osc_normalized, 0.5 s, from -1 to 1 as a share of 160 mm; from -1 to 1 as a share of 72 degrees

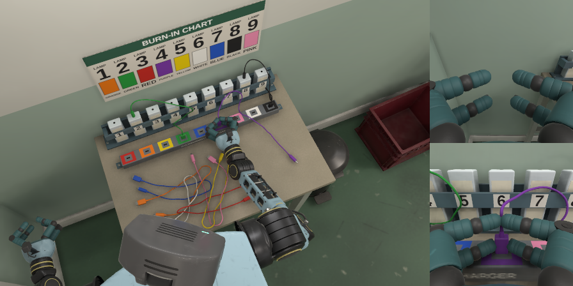R 586 -292 867, 100 0 -3, 0 -100 1, 0, tips 19 -7 107, 19 7 106, -19 14 108, -19 -14 108. L 418 364 975, 100 0 -9, 0 -100 0, 22, tips 19 19 109, 19 -19 109, -19 -19 109, -19 19 109. Base. Camera -39 -51 2125, 39 -14 -91, -37 -93 -1

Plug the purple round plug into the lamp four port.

[-0.243, -0.038, 0.126, -0.005, -0.005, 0.004, 0.59, 0.000, -0.038, 0.011, 0.000, 0.048, 0.012, 0.000, 0.042, 0.018, 0.000, -0.043, 0.017, 0.000, 0.000, 0.000, 0.000, 0.000, 0.000, 0.61, 0.000, 0.000, 0.000, 0.000, 0.000, 0.000, 0.000, 0.000, 0.000, 0.000, 0.000, 0.000, 0.000, 0.000, 0.000]
